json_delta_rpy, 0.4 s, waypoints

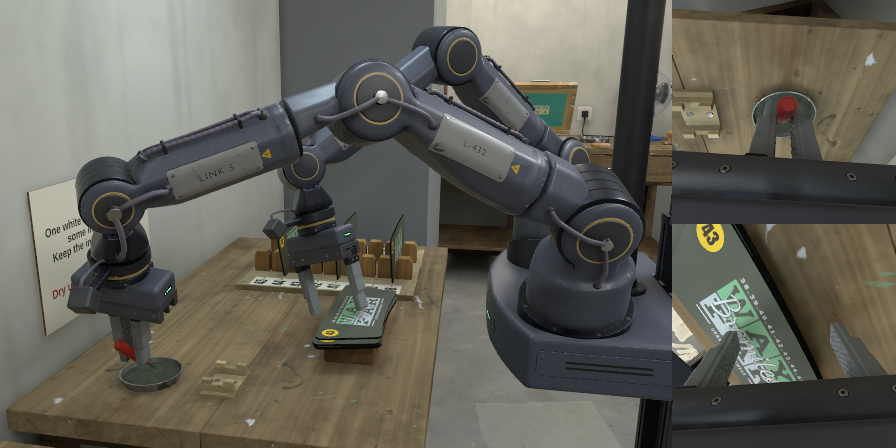R 418 147 48, -28 13 -95, 86 -40 -31, 84. L 627 400 66, 10 -26 -96, 99 -1 10, 12. Base. Camera 227 1068 415, 20 -95 -24, -98 -20 -1

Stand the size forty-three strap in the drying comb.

{"right": {"position": {"x": 0.2, "y": -2.0, "z": 0.4}, "rotation": {"roll": 0.3, "pitch": -0.3, "yaw": 0.3}}, "left": {"position": {"x": -0.1, "y": -0.3, "z": 0.3}, "rotation": {"roll": 0.0, "pitch": 0.3, "yaw": 0.0}, "grip": 0.00}, "base": {"forward": -0.3, "left": -0.3, "turn_left": 0.0}}
